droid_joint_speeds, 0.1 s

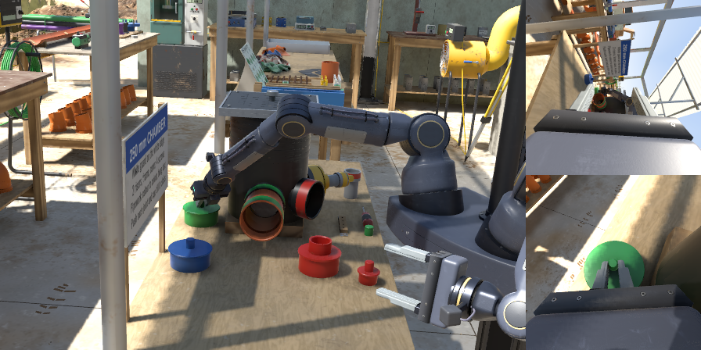R joints 22 76 -53 57 -19 20 82, 483 -717 729, 2 -71 -70, -100 -3 0, 17. L joints 36 44 -7 96 72 88 -71, 495 273 955, 45 -89 0, -15 -8 99, 69. Torso joints 496. Base. Camera 1105 1053 1420, -40 -86 -30, -91 41 4

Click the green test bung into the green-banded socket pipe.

[-0.04, -0.11, 0.01, 0.08, -0.01, 0.01, -0.05, 1.00, 0.00, 0.00, 0.00, 0.00, 0.00, 0.00, 0.00, 0.37, 0.001, 0.000, 0.000, 0.00]
